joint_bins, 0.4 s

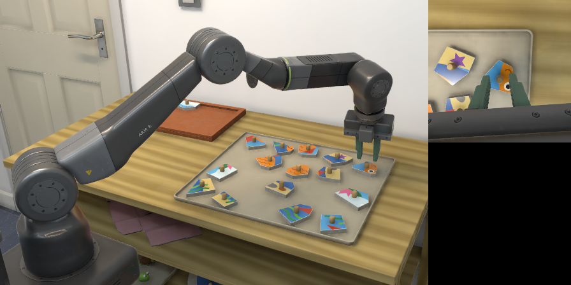R joints 36 69 28 11 73 -45, 678 -473 51, 26 4 -97, 13 -99 0, 28. Torso joints 408. Base. Camera -525 -791 683, 76 49 -44, 52 -85 -5

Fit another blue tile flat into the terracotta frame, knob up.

128 128 129 128 127 128 66 128 128 128 128
